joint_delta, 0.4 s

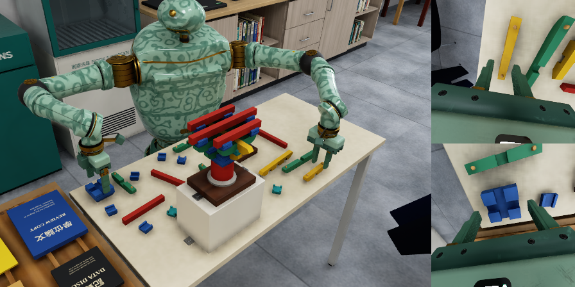R joints 113 77 -94 110 -125 112 -114, 478 -411 857, -1 -1 -100, 94 33 -1, 86. L joints 119 38 -110 68 -107 99 -73, 649 307 850, 0 1 -100, -94 -35 0, 34. Torso joints 173. Base. Camera 1439 -468 1642, -74 35 -57, 41 91 3

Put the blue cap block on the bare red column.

R455501494504504439539500 B500500500
